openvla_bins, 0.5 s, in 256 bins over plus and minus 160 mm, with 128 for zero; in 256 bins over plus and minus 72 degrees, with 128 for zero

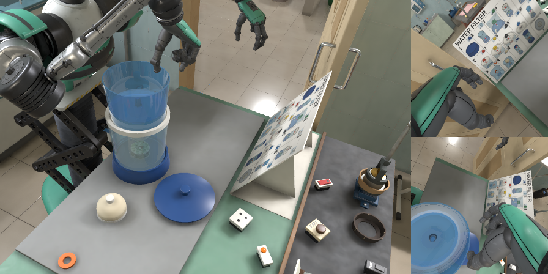R -86 -168 820, -29 83 48, 67 -18 72, 43, tips 15 7 120, 15 87 122, 6 43 75, -10 40 66, -22 39 60. L 148 -336 1181, -9 74 67, -76 -49 43, 66, tips 15 -6 124, 24 -87 125, 6 -87 125, -10 -40 66, -21 -39 60. Base. Camera 800, 9 -74 -67

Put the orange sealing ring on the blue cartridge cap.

107 222 86 134 123 118 69 129 138 122 128 120 126 129 128 127 128 128 127 128 128 127 128 128 128 128 128 128 176 128 128 128 128 128 128 128 128 128 128 128 128 128 128 128 128 128 128
